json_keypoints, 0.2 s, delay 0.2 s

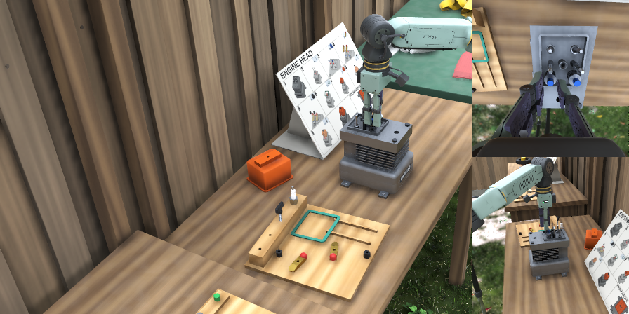R 619 62 214, 0 0 -100, 40 -92 0, 22. Base. Camera -441 1065 1088, 73 -39 -56, -53 -84 -11
{"arm": {"points": [618.7, 61.2, 334.3, 610.8, 81.0, 214.3, 627.8, 42.4, 214.2]}, "base": [0.0, 0.0, 0.000]}

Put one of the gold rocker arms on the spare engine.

{"arm": {"points": [611.3, 83.8, 359.7, 603.2, 106.5, 239.7, 618.2, 60.7, 239.7]}}
